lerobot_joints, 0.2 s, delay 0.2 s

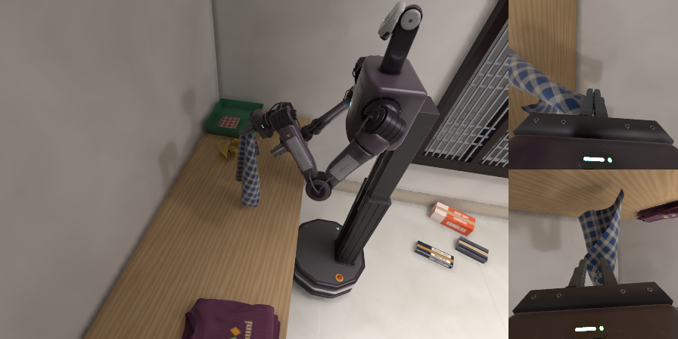R joints -11 41 -40 106 2 8 23, 436 -49 244, 70 68 -21, -70 71 0, 26. L joints 28 14 -16 119 -83 -85 14, 566 118 478, 82 -1 -57, 57 -1 82, 2. Torso joints 939. Base. Camera 357 987 1145, 12 -70 -70, -98 -20 2
{"right_j1.pos": -11.4, "right_j2.pos": 41.1, "right_j3.pos": -40.0, "right_j4.pos": 106.1, "right_j5.pos": 2.3, "right_j6.pos": 7.6, "right_j7.pos": 22.6, "right_grip.pos": 24, "left_j1.pos": 28.5, "left_j2.pos": 14.1, "left_j3.pos": -16.5, "left_j4.pos": 119.0, "left_j5.pos": -82.9, "left_j6.pos": -84.9, "left_j7.pos": 13.7, "left_grip.pos": 2, "t1.pos": 938.8, "forward.pos": 0.0, "left.pos": 0.0, "turn_left.pos": 0.0}

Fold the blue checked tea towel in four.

{"right_j1.pos": -13.1, "right_j2.pos": 38.0, "right_j3.pos": -40.5, "right_j4.pos": 109.3, "right_j5.pos": 6.3, "right_j6.pos": 2.1, "right_j7.pos": 20.0, "right_grip.pos": 24, "left_j1.pos": 28.4, "left_j2.pos": 14.1, "left_j3.pos": -16.4, "left_j4.pos": 119.1, "left_j5.pos": -83.0, "left_j6.pos": -84.9, "left_j7.pos": 13.6, "left_grip.pos": 0, "t1.pos": 938.8, "forward.pos": 0.1, "left.pos": -0.1, "turn_left.pos": 0.0}
